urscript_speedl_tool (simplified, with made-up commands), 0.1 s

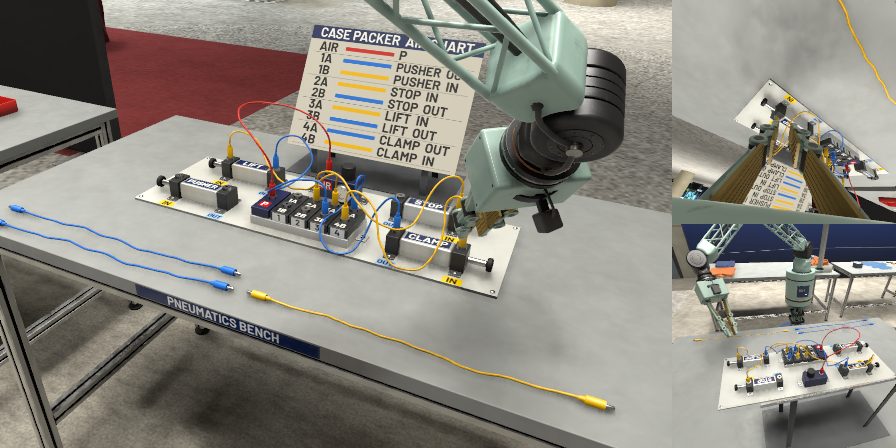R 231 417 748, -5 76 65, -99 7 -15, 21. Camera 567, 1 49 87, 100 -3 0

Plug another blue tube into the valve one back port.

speedl(in_tool([-0.075, 0.194, 0.019, 0.09, 0.57, -0.43]), a=5)
rq_move(224)
